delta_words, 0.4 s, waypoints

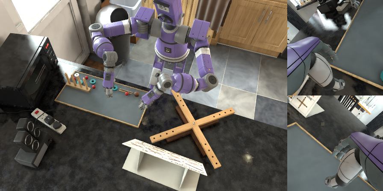R -192 1213 865, 1 100 0, -18 1 -98, 55, tips 15 12 124, 24 82 126, 6 82 126, -10 40 66. L 30 1236 779, -2 100 3, 86 0 50, 51, tips 15 -16 124, 23 -80 126, 6 -83 125, -10 -40 66. Base. Camera 1345, 1 82 57, 100 -1 0

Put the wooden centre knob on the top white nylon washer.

R right 0 tipright 1 close 1t500499500m500500500r500500500 L left 36 down 28 away 77 tipnear 1 ccw 16 tipright 1 close 12t500491499i500509499m500509499r500500500 B500500500
